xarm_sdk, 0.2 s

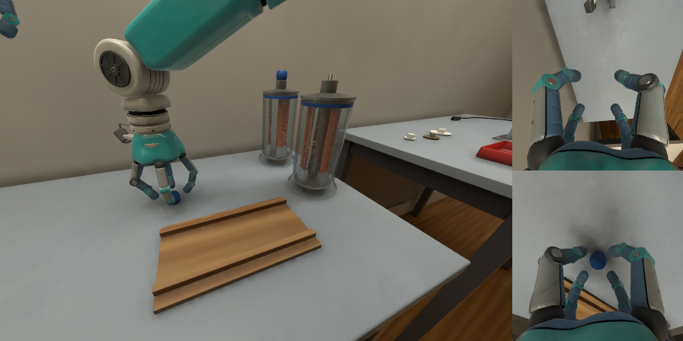R 495 49 28, 1 0 -100, 9 -100 0, 45, tips 0 -29 123, 29 0 123, 0 29 123, -30 0 123. L 540 244 295, 0 -1 -100, -75 -67 1, 65, tips 0 40 123, 39 0 123, 0 -39 123, -39 0 123. Base. Head -18 28. Camera 165 -28 230, 84 -27 -47, -31 -95 0
right.set_servo_cartesian([495.0, 48.7, 28.3, -180.0, -0.4, 5.0])
right.set_gripper_position(304)
right.move_thumb(0.0, -29.0, 122.9)
right.move_index(29.4, 0.0, 123.0)
right.move_middle(0.0, 29.5, 122.9)
right.move_ring(-29.6, 0.0, 123.2)
left.set_servo_cartesian([540.4, 244.2, 295.3, 179.6, -0.3, -48.3])
left.set_gripper_position(440)
left.move_thumb(0.0, 39.7, 123.3)
left.move_index(39.2, 0.0, 123.0)
left.move_middle(0.0, -39.1, 122.7)
left.move_ring(-39.3, 0.0, 122.8)
base.move(0.0, 0.0, 0.0)
head.move(-18.1, 28.0)

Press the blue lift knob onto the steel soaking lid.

right.set_servo_cartesian([494.5, 48.0, 19.8, -180.0, -0.4, 5.0])
right.set_gripper_position(308)
right.move_thumb(0.0, -29.2, 122.9)
right.move_index(29.1, 0.0, 122.2)
right.move_middle(0.0, 29.6, 122.7)
right.move_ring(-29.9, 0.0, 122.9)
left.set_gripper_position(442)
left.move_index(39.7, 0.0, 123.0)
left.move_middle(0.0, -39.3, 122.7)
left.move_ring(-39.4, 0.0, 122.8)
